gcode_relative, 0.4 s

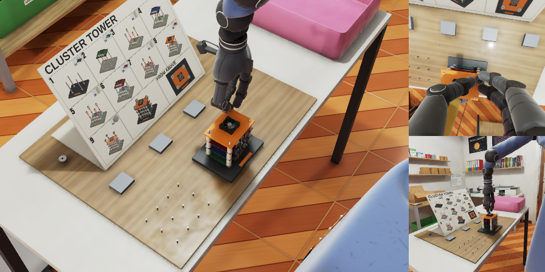R 588 -72 146, -1 2 -100, 40 -92 -2, 4, tips 0 -14 176, 15 13 178, -15 13 178. Camera -79 463 1088, 51 -35 -78, -57 -82 0

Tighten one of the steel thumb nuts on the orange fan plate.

G91 G1 X-1.9 Y-2.0 Z-1.4 A0.1 B0.1 C40.7 S3.6
